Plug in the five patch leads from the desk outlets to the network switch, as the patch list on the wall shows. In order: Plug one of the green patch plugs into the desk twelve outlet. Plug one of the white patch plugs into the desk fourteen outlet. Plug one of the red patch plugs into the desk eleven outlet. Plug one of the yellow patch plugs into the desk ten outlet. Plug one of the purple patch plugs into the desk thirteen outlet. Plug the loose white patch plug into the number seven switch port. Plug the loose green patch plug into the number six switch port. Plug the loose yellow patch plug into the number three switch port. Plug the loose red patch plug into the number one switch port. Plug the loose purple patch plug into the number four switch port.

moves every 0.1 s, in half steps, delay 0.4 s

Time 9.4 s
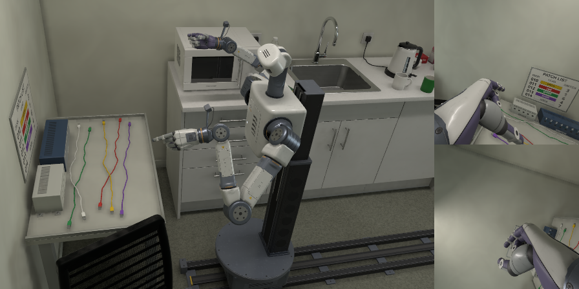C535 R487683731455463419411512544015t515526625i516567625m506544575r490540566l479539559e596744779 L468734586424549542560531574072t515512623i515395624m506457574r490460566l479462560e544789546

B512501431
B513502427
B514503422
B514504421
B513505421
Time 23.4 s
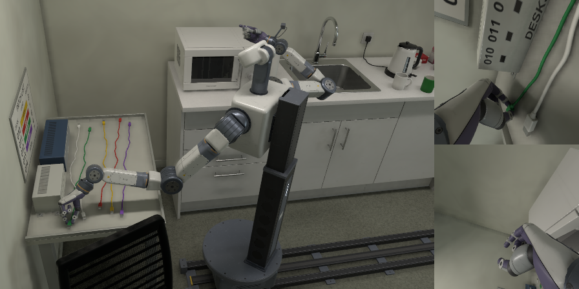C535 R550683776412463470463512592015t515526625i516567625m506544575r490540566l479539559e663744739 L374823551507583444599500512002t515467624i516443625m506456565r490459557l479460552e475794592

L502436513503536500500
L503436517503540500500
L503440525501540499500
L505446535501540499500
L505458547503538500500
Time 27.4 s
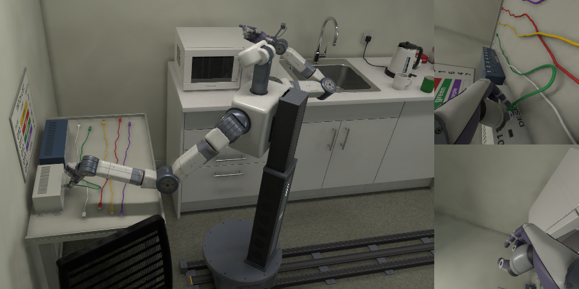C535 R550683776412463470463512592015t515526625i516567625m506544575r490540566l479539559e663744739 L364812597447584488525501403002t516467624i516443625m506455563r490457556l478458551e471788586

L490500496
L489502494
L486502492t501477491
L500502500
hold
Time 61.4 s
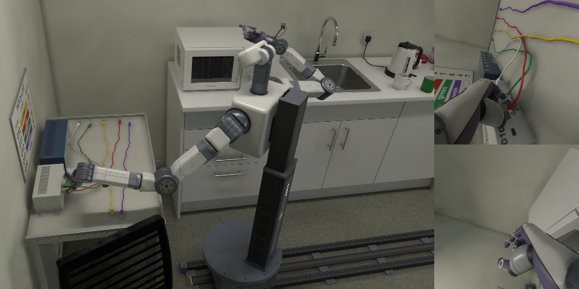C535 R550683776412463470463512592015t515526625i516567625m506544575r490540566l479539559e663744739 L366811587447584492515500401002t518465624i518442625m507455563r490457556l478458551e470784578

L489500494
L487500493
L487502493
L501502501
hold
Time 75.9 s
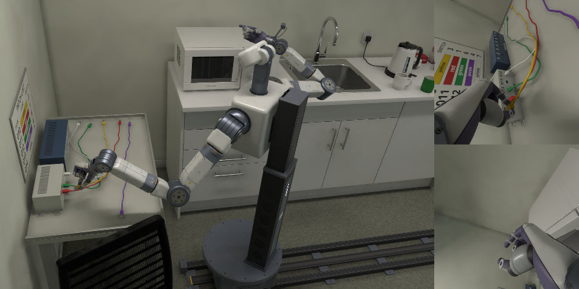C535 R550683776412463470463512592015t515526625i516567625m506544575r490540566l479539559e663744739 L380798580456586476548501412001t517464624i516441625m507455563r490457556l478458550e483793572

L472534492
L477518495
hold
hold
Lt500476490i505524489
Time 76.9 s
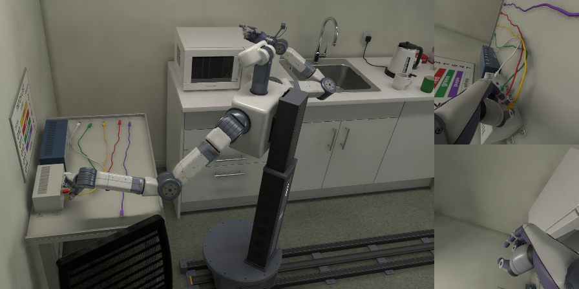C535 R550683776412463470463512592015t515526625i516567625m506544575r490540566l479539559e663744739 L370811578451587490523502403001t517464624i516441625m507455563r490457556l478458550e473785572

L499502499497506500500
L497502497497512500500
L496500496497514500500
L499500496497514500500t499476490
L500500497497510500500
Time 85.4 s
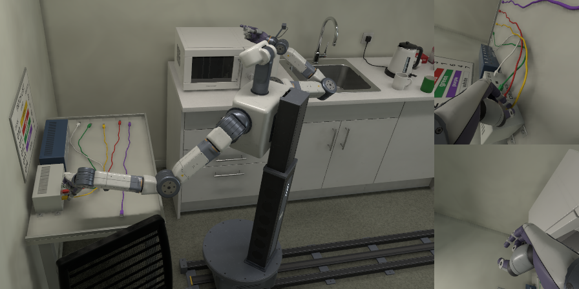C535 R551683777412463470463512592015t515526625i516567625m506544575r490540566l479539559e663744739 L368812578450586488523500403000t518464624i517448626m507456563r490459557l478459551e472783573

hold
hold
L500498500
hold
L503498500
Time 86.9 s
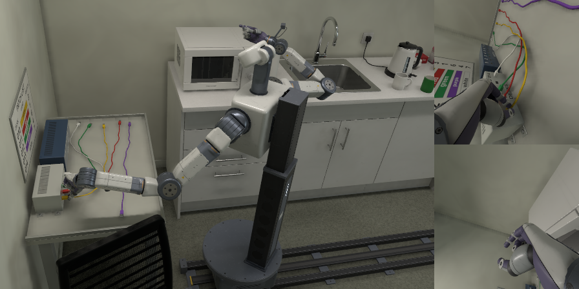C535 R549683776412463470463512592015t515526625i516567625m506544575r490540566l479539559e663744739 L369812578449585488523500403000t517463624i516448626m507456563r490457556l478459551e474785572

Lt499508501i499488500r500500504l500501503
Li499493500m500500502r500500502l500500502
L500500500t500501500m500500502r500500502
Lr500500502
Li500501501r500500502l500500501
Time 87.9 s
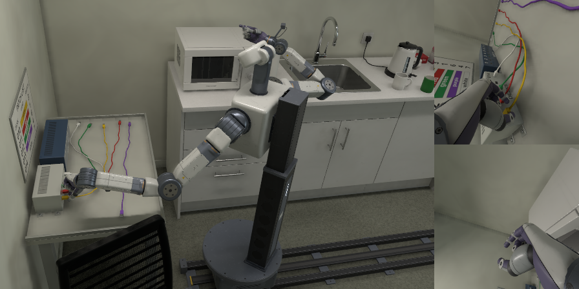C535 R550683776412463470463512592015t515526625i516567625m506544575r490540566l479539559e663744739 L369812578449585488523500403010t515471624i515435625m507456574r490460565l478460559e474785572

L537440511500468500500
L541446510500462500500
L550460507500458500500
L558474504500458500500e540540508
L564492501501458499500e545544514
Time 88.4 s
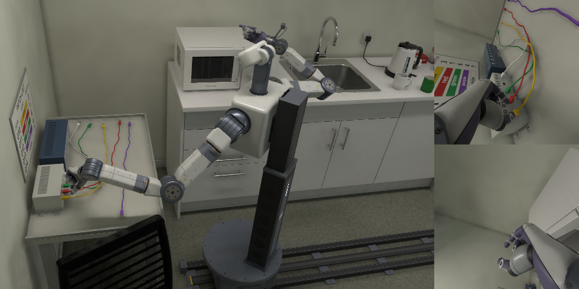C535 R550683776412463470463512592015t515526625i516567625m506544575r490540566l479539559e663744739 L374801579450585483532500405010t515471624i515436626m507456574r490460566l478460559e476786570

L565502497501458499500e550542515
L565510494500458500500e550540515
L565514494500458500500
L562516494500460500500
L564514492501458499500
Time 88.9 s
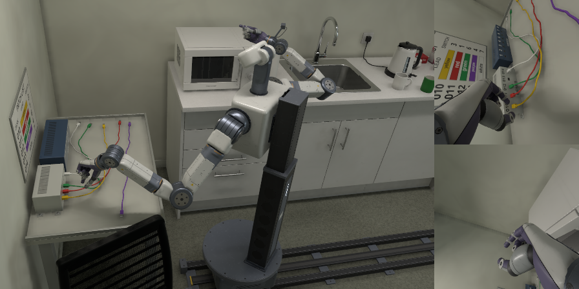C535 R550683776412463470463512592015t515526625i516567625m506544575r490540566l479539559e663744739 L386794579458585469560500420010t515471624i515436626m507456574r490460566l478460559e486795571

L564514492500458497500
L564514492499458499500
L562520494499458499500
L561524492500458500500
L554534491500458500500
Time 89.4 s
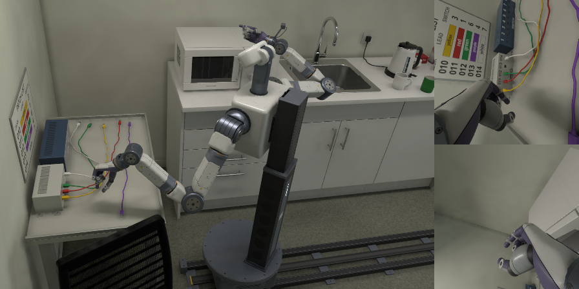C535 R550683776412463470463512592015t515526625i516567625m506544575r490540566l479539559e663744739 L404797577473586456586501450010t515471624i515436626m507456574r490460566l478460559e498805575

L545542488499460499500
L534552488500458497500
L524560487500458500500
L511560489500466500500
L504552490499478499500
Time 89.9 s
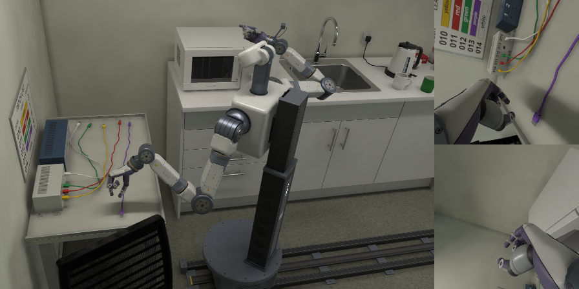C535 R550683776412463470463512592015t515526625i516567625m506544575r490540566l479539559e663744739 L420804574491586449599501483010t515471624i515436626m507456574r490460566l478460559e509811582

L501534493
L500516497500496500500
hold
hold
hold
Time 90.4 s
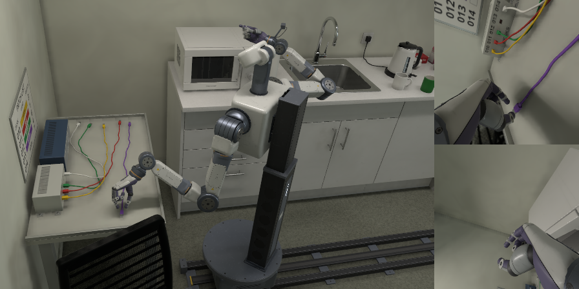C535 R550683776412463470463512592015t515526625i516567625m506544575r490540566l479539559e663744739 L425817571506586449599500511010t515471624i515436626m507456574r490460566l478460559e516815589

L500508500
L499518499
L500522497
L500520497e511498489
L500512500e507498487
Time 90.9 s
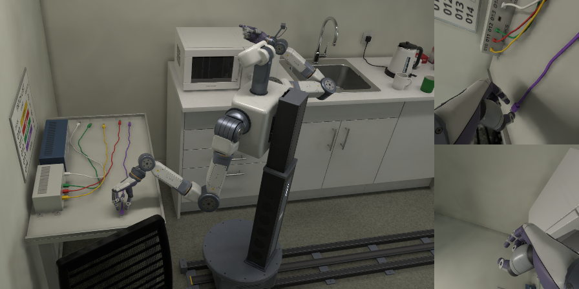C535 R550683776412463470463512592015t515526625i516567625m506544575r490540566l479539559e663744739 L425818571506586449599500512010t515471624i515436626m507456574r490460566l478460559e517815590

hold
hold
hold
Lt500496501i501507500
hold
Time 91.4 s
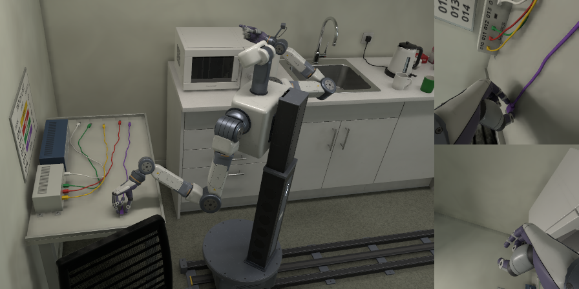C535 R550683776412463470463512592015t515526625i516567625m506544575r490540566l479539559e663744739 L425822571506586449599500512010t515471624i515436626m507456574r490460566l478460559e519815588

Lt500496500i501507499
Lt499494500i500506500
Lt500490497i501510497m500500499r500500499l501500500
Lt502482494i503518493m500500497r500500497l501500498
Lt503475489i505525487
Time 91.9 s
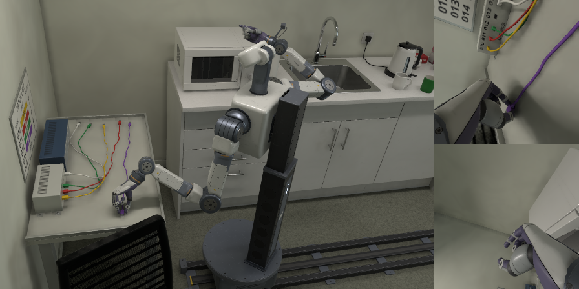C535 R550683776412463470463512592015t515526625i516567625m506544575r490540566l479539559e663744739 L425822571506586449599500512005t515468625i516441626m507456575r490460566l478460559e519815588

Lm500500497r500500497l501500497
L500498500t503474490i505525489m500500497r500500497
L500480503500504500500m500500497l500500498
L500460506500508500500m500500497r500500497l500500498
L500438508500520500500
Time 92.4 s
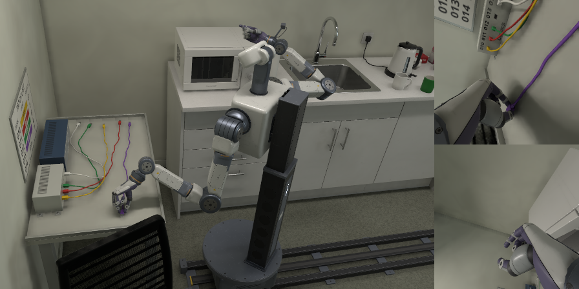C535 R550683776412463470463512592015t515526625i516567625m506544575r490540566l479539559e663744739 L425822571506586449599500512002t515466624i516443626m507456572r490460563l479460557e519815588

L499424513500532500500m500500497r500500497l500499498
L493420518500538500500
L482426524501538499500t504475490m500500497r500499498l500499498
L465440533501540499500
L451456541501540499500m500500497r499499499l500499498
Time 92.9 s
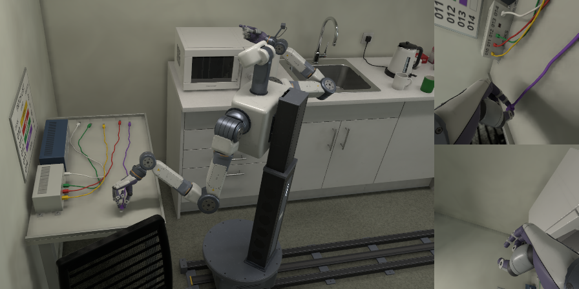C535 R549683776412463470463512592015t515526625i516567625m506544575r490540566l479539559e663744739 L424814572501586448600500503002t515466624i516443626m507456568r490460560l479460554e517814587

L441474546500540500500
L435484546500540500500m500499498r499499499
L434492544501540501500
L434494544503540500500
L435496546503540500500r500498499
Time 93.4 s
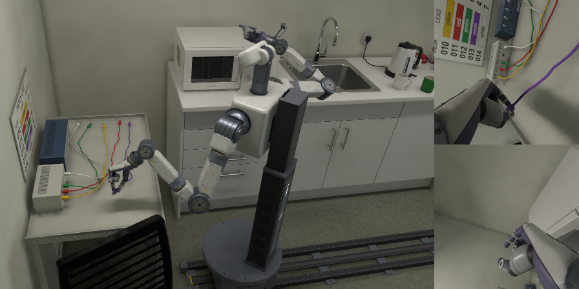C535 R550683776412463470463512592015t515526625i516567625m506544575r490540566l479539559e663744739 L416798580485586451595499469002t515466624i516443626m507456564r490459557l478459551e506810580

L434494547503540500500
L434494547501540501500
L434492544501540501500
L434494544500540500500
L432496543501540499500e446466515
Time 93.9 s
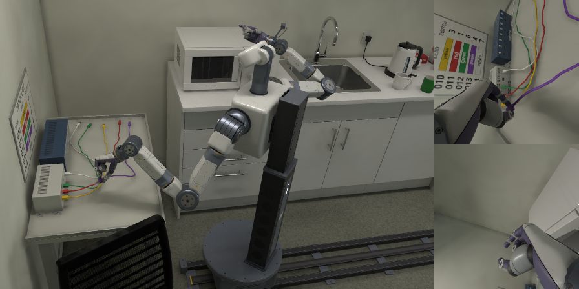C535 R550683776412463470463512592015t515526625i516567625m506544575r490540566l479539559e663744739 L399796592469586460579499439002t515466624i516443626m507455563r490457556l478458551e494804579

L432506540503540500500e449466520
L432518534501540501500
L438536523501540501500
L444552509501538501500
L453564499501532501500
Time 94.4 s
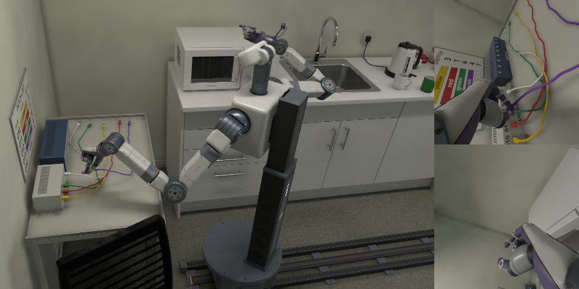C535 R550683776412463470463512592015t515526625i516567625m506544575r490540566l479539559e663744739 L382795604458587473553499415002t515466624i516443626m507455563r490457556l478458551e481795579

L462564493500524500500
L469548492
L473528493
L484510496
hold
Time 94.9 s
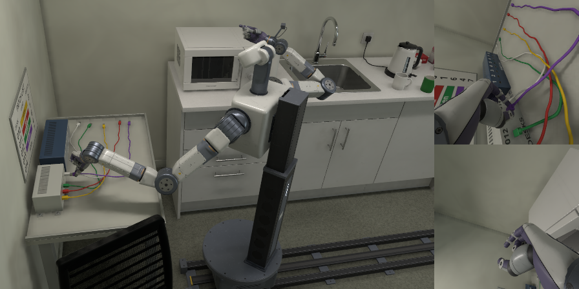C535 R549683776412463470463512592015t515526625i516567625m506544575r490540566l479539559e663744739 L368806608452587488525500403002t515466624i516443626m507455563r490457556l478458551e471788583

hold
L500500500
hold
L497500500
L494500497501500501500
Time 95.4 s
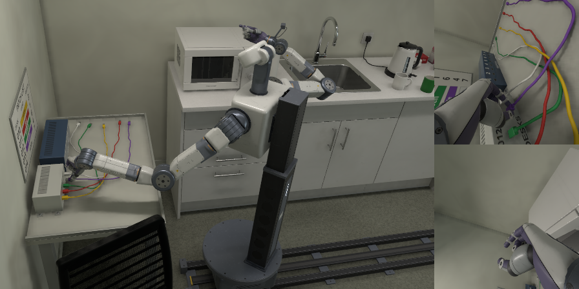C535 R550683776412463470463512592015t515526625i516567625m506544575r490540566l479539559e663744739 L363811607452587489522500402002t515466624i516443626m507455563r490457556l478458551e467784585

L491500497
hold
L493500499
L493500499
L491498497
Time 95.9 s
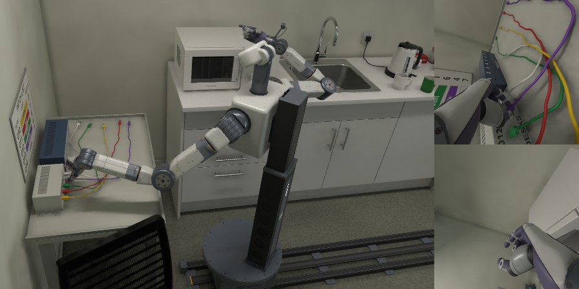C535 R550683776412463470463512592015t515526625i516567625m506544575r490540566l479539559e663744739 L363811607451587489522500402002t515466624i516443626m507455563r490457556l478458551e467784585

L493500499
L491500497
L490502496
L489502494
L489500494
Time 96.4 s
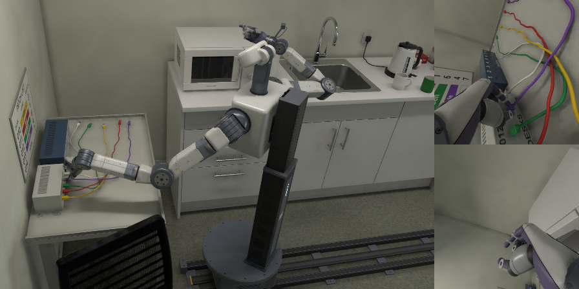C535 R550683776412463470463512592015t515526625i516567625m506544575r490540566l479539559e663744739 L361811606451587490522501402002t515466624i516443626m507455563r490457556l478458551e466782585

L489500494
L500502500
hold
hold
hold
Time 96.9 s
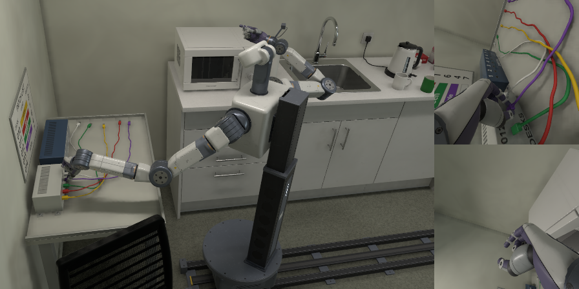C535 R550683776412463470463512592015t515526625i516567625m506544575r490540566l479539559e663744739 L359811606451587490522501402002t516466624i516443626m507455563r490457556l478458551e464781586

hold
hold
Lt502481493i504520492
L500500497t500493498i501507498
L497502497t500501500i499499500
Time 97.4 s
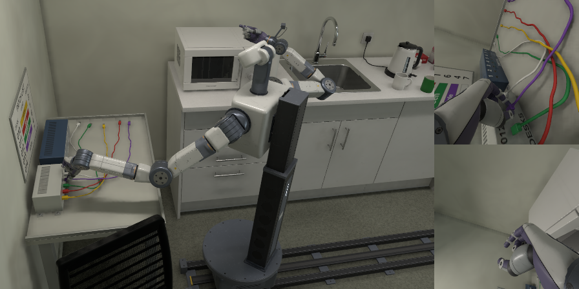C535 R550683776412463470463512592015t515526625i516567625m506544575r490540566l479539559e663744739 L359811606451587490522501402002t516466624i516443626m507455563r490457556l478458551e465781586

Lt499503500i497497500
Lt499505500i498496499
L500500500t499508500i498492499m500501505r500502503l500502504
L500500500t499504500m500501504r500501503l500501503
Li499496500m499501508r500502506l501502506
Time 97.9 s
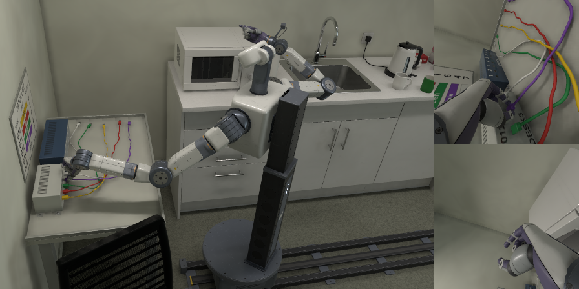C535 R550683776412463470463512592015t515526625i516567625m506544575r490540566l479539559e663744739 L359811606451587490522501402004t516467625i516441626m507455563r490457556l478458551e465781586

Lt500499500m499500504r500501503l501501504
L507502501499498501500m499499504r500503504l500500503
L514504506499498504500i501502500m500500502r500502503l500500502
L520506505m500500502r500501503
L518506504i500501500m500500502l501500502
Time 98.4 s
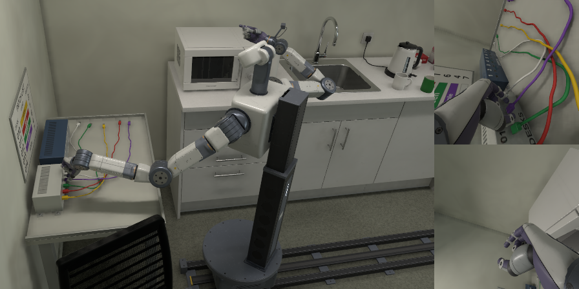C535 R550683776412463470463512592015t515526625i516567625m506544575r490540566l479539559e663744739 L359812606451587490522501402014t515473624i515433626m506456569r490459561l478460555e464781586

L511504503m500500502r500499502
Lm500500502
hold
Lm500500501
Ll500501500
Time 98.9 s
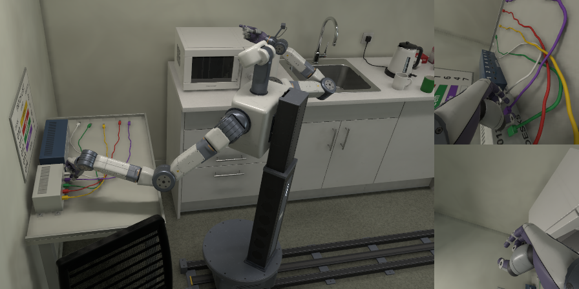C535 R550683776412463470463512592015t515526625i516567625m506544575r490540566l479539559e663744739 L363813607449586489523500403013t515473625i515434626m506456572r490460565l479461559e468785584

Lt500495500i501507500
hold
Lt500495500i501507500
Lt500495500i501507500
Lt499495500i500506500
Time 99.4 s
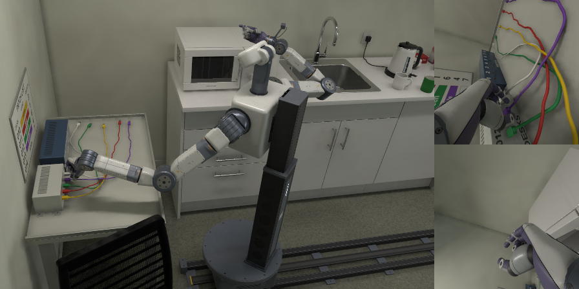C535 R550683776412463470463512592015t515526625i516567625m506544575r490540566l479539559e663744739 L363813607450586489523501403012t515473625i515434626m506456574r490460566l479461559e469785584

Lt499495500i500507500
Lt500496499i501505498
Lt501491497i502510496m500500498r500500498l500499498
Lt501486496i503514495m500500497r500500497l501500497
Lm500500497l501499497
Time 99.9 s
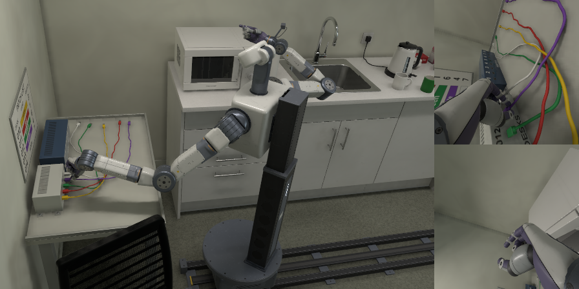C535 R550683776412463470463512592015t515526625i516567625m506544575r490540566l479539559e663744739 L363813607450586489523501403001t515466625i516444626m506456574r490460566l478461559e468785584

L499500499t500485496i501512496m500500497r500500497l501499497
L496498499t500484495i501513495m500500497r500500497
L491498497m500500497l500500498
L483498494t501482494i503515494m500500497r500500497l500500498
L479498493t500479493i502517493m500500497l500500498
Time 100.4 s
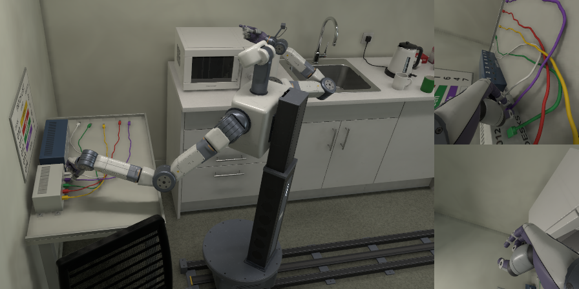C535 R550683776412463470463512592015t515526625i516567625m506544575r490540566l479539559e663744739 L363813607450586489523501403000t516465625i518449626m506456571r490460563l479461557e468785584

L476498490t500476492i501519491m500500497r500499497l500499498
L474500492t498474491i498521490m500500497l500499498
L474500489t499473489i502525488r500499498
L474500489t499473489i503527487m500499498r500499499l500499499
Ll500499499
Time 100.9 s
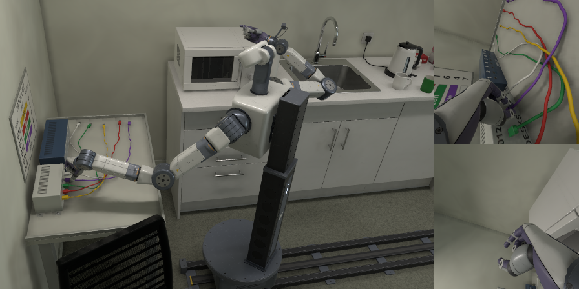C535 R550683776412463470463512592015t515526625i516567625m506544575r490540566l479539559e663744739 L361812607450586489523500403000t519466625i521449626m506456566r490460559l479460553e467784585

L479500490r500499499
L487500493
L496500496
L504500499r499499499
L507500499
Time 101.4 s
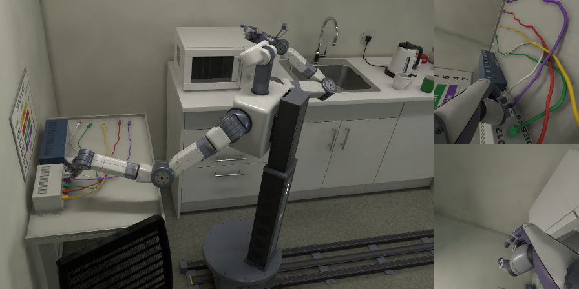C535 R551683777412463470463512592015t515526625i516567625m506544575r490540566l479539559e663744739 L361812607451587489522500402000t519464625i518448626m506455563r490459557l478458551e465782586

L506498500
hold
hold
Li505526488r500499500
L501498499t501482493i503517493m500501502r500501502l500501501
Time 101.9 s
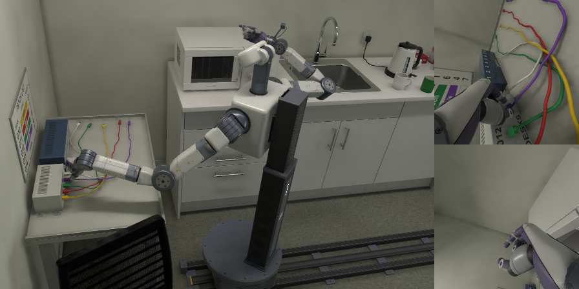C535 R549683776412463470463512592015t515526625i516567625m506544575r490540566l479539559e663744739 L362813607450586489523500403000t516463625i517448626m506455563r490457556l478458551e468785584

Lt500498497i500499498m500500506r500501504l501502505
L500498500t499509499i498485500m500501510r500502508l501503506
Lt500512500i499485499m500501509r500501505l501502507
Lt499513500i499485499m500501504
Lt500506501i500494500m500500502r500500502l500500502
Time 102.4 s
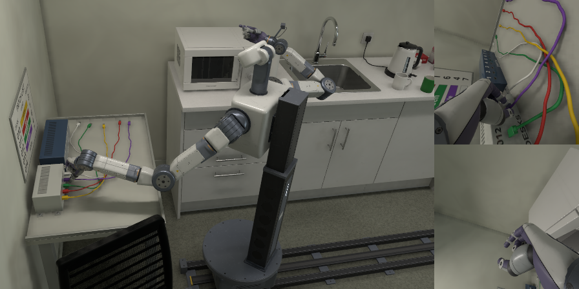C535 R549683776412463470463512592015t515526625i516567625m506544575r490540566l479539559e663744739 L362813607450586489523500403000t516463625i516447626m506456564r490458557l478458551e468785584

Lt500501500i500499500l500500501
Lr500500502
Lr500500502
L503496500t500499500
L507478501
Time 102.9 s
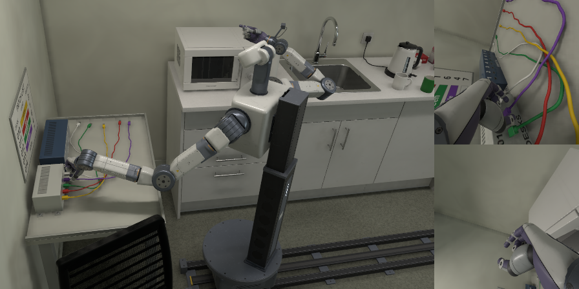C535 R550683776412463470463512592015t515526625i516567625m506544575r490540566l479539559e663744739 L362812607450586489523500403017t515476624i515430625m506457574r490459563l478461559e468785584

L513456501
L527430504501498501500
L542416508506496503500
L562412505511494503500
L575416498516494504500e538528476
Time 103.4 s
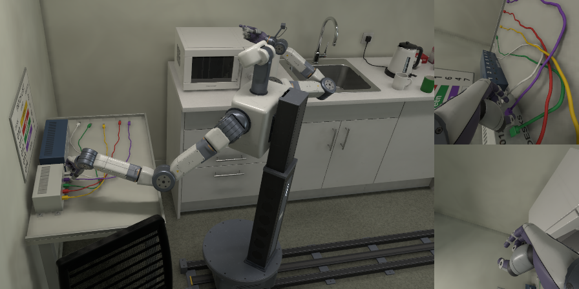C535 R549683776412463470463512592015t515526625i516567625m506544575r490540566l479539559e663744739 L363810607449586489523501403015t515474624i515431625m506456574r490459566l478461559e468785584

L588426488516494504500e546534473
L595436484516494504500e552536473
L599444479516492504500e555536476
L602444479516492504500e554534480
L603446478516494504500e551530485
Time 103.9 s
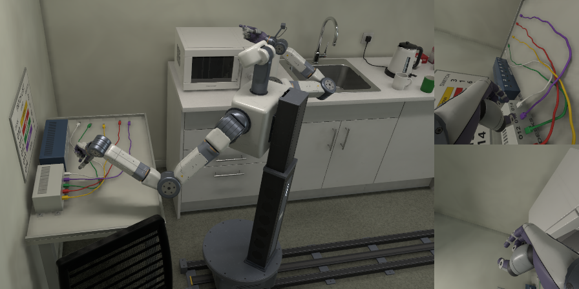C535 R550683776412463470463512592015t515526625i516567625m506544575r490540566l479539559e663744739 L376789608447585493526509404015t515474624i515431625m506456574r490459566l478461559e474788578

L602446477516494504500e547526490
L602446477516492504500e542522494
L600444478516492504500e535520495
L600444478516494504500e530516498
L596448479514494503500e524512496
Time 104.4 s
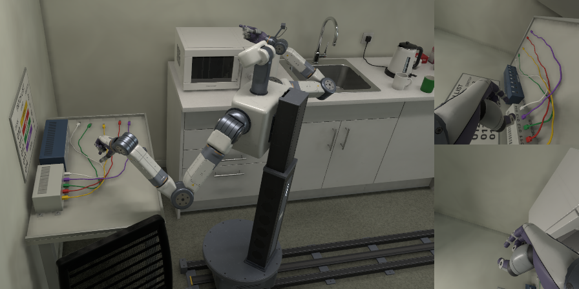C535 R550683776412463470463512592015t515526625i516567625m506544575r490540566l479539559e663744739 L401774603443582501531523408015t515474624i515431625m506456574r490459566l478461559e487797573

L582456480511494503500e530502476
L564466484510496501500e528498469
L535480490e517498477
L514492497503500500500
hold
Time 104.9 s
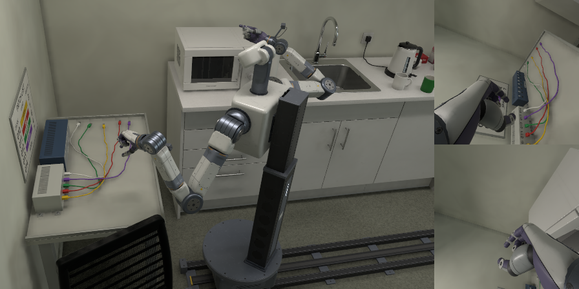C535 R550683776412463470463512592015t515526625i516567625m506544575r490540566l479539559e663744739 L426761598439579507536535414015t515474624i515431625m506456574r490459566l478461559e496802572

hold
hold
B500500502
B501501507
B501501515
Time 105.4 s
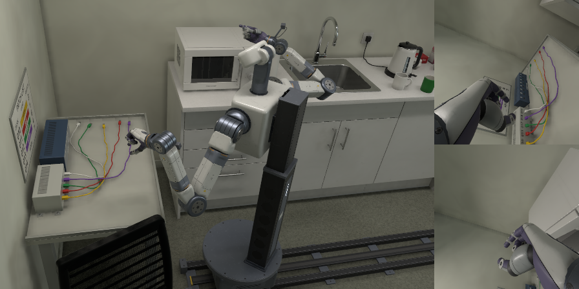C535 R549683776412463470463512592015t515526625i516567625m506544575r490540566l479539559e663744739 L433757596439578509537539415015t515474624i515431625m506456574r490459566l478461559e499802568

L497502500 B502502523
B503503531
B504503538
B505504546
B506504552
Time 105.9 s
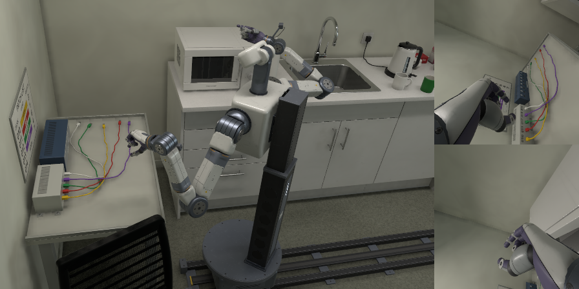C535 R545683775413463467460512591015t515526625i516567625m506544575r490540566l479539559e661744741 L434757592438578507539539416015t515474624i515431625m506456574r490459566l478461559e501802566

B507505558
B508505565
B509505569
B510505573
B511505577
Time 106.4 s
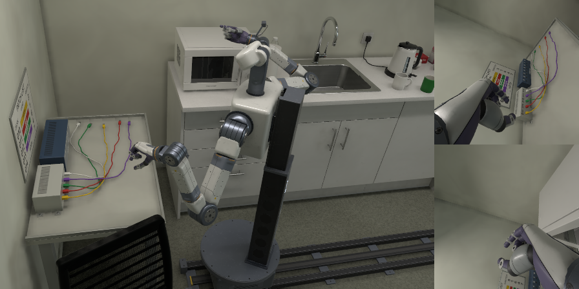C535 R522683768420463453446512583015t515526625i516567625m506544575r490540566l479539559e643744752 L441757569438578498552539424015t515474624i515431625m506456574r490459566l478461559e511802556

B512505580
B512504583
B513503586
B513502586
B514502585
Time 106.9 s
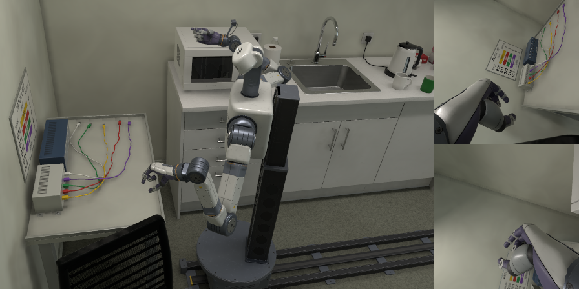C535 R485683750435463434426512566015t515526625i516567625m506544575r490540566l479539559e607744766 L460757536441578481570539440015t515474624i515431625m506456574r490459566l478461559e530802542

B514501583
B513500583
B512499581
B512498578
B511498573
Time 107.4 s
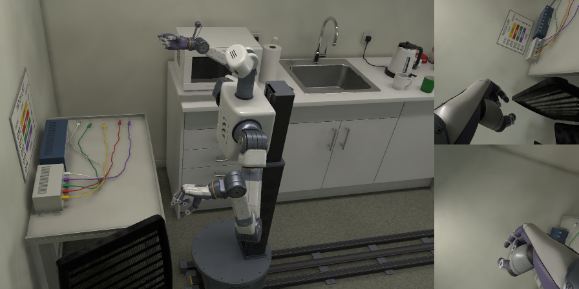C535 R449683718459463417409512540015t515526625i516567625m506544575r490540566l479539559e561744771 L492757507450578464585539465015t515474624i515431625m506456574r490459566l478461559e557802534

B510498569
B509497564
B508497559
B507497554
B506497547
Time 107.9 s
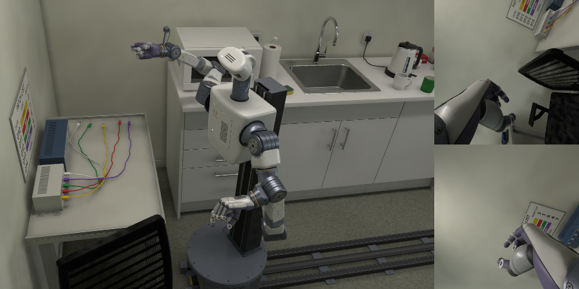C535 R426683682484463408401512512015t515526625i516567625m506544575r490540566l479539559e516744764 L527757492462578451592539491015t515474624i515431625m506456574r490459566l478461559e582802537

B505498539
B504498532
B502498524
B502499516
B501500508
